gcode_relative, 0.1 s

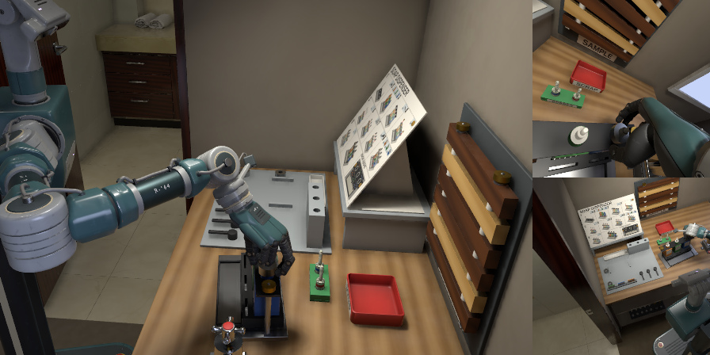R 534 -387 147, 0 0 -100, 80 -60 -1, 41, tips 14 19 124, 24 74 126, 7 76 125, -10 40 60, -21 40 54. Base. Camera 374 -1135 750, 18 86 -47, 98 -19 2

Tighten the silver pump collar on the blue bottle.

G91 G1 X-0.4 Y-0.5 Z0.4 A-0.2 B-0.1 C10.2 S41.9
M100 (ring) 0.1 -0.2 1.0
M100 (little) -0.2 -0.1 1.3
